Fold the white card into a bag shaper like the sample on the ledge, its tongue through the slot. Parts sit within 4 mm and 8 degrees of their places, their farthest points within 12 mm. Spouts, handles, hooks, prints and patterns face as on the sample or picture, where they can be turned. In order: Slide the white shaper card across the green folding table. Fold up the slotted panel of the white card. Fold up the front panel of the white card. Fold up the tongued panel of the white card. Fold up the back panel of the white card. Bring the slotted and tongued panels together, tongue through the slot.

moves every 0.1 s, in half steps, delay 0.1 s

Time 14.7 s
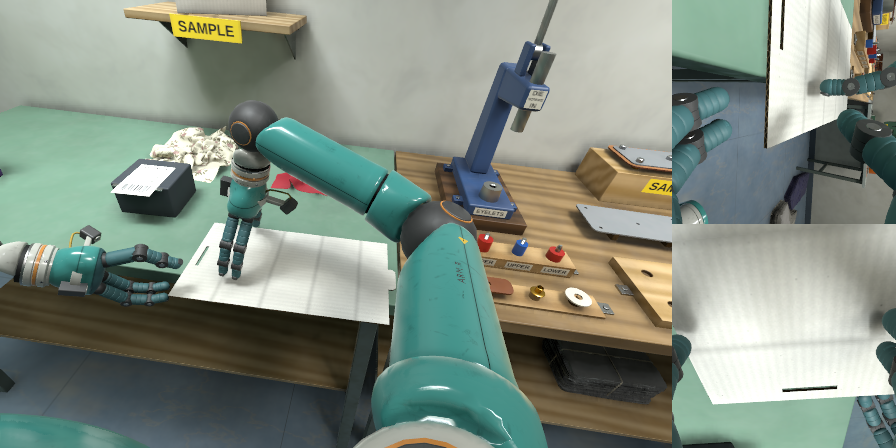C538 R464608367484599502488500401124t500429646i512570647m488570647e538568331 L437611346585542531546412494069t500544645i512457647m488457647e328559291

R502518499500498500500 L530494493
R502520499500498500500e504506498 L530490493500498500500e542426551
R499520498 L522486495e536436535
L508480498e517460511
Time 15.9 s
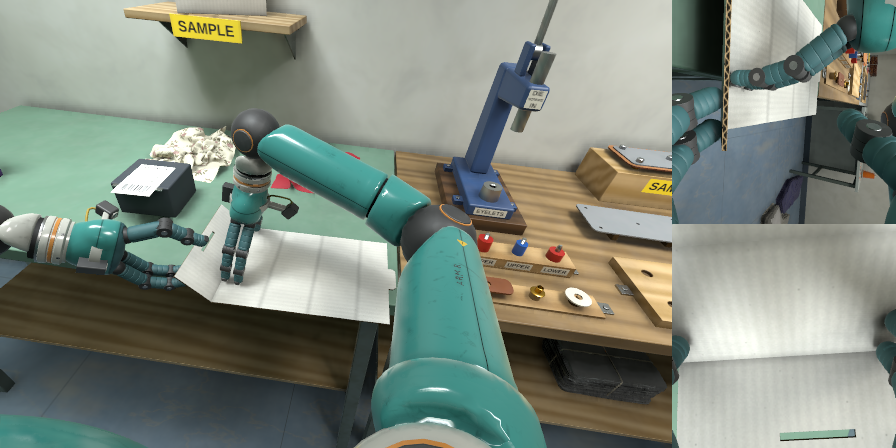C538 R465611367484599500490499400125t500428645i512571646m488570647e538569331 L451595343584543532547412495073t500544645i512455647m488452646e342528304

L524492499m500509500e526482516
L515496499m500509501e514494511
L498504501i500500499m500510501e496508500
Ri500495502 L475514504i500498500m500510500e469530484
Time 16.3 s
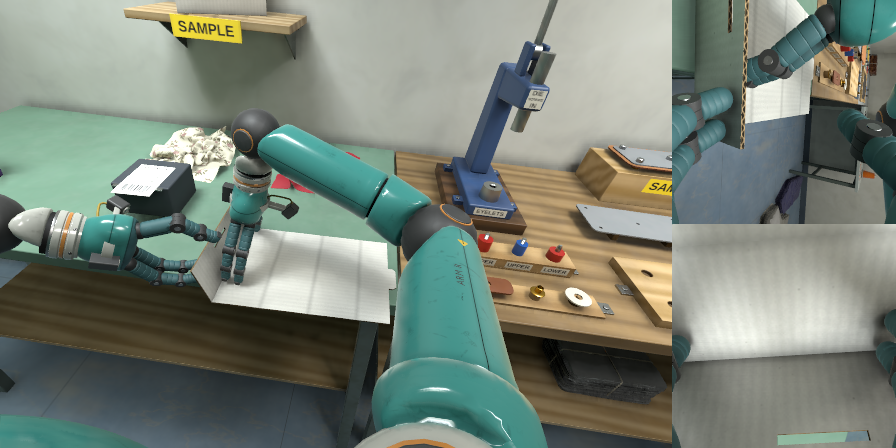C538 R465611367484599500490499400125t500429645i512571646m488570647e538569331 L455592343584543532547412495070t500544645i512460647m488454646e347523307

L462530506i500497500m500509500
L463548507
Rt500501501i500495502 L476546506
L489528501
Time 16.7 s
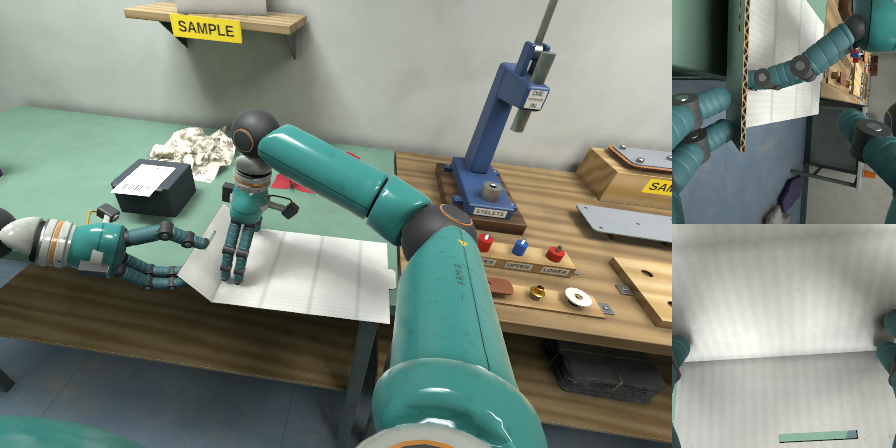C538 R465611367484599500490499400125t500428645i512571646m488570647e538569331 L449598344585543532547412495067t500544646i512458646m488461647e341532304

Ri500494502 Lm500496500
Lm500494500
hold
Rt500502500
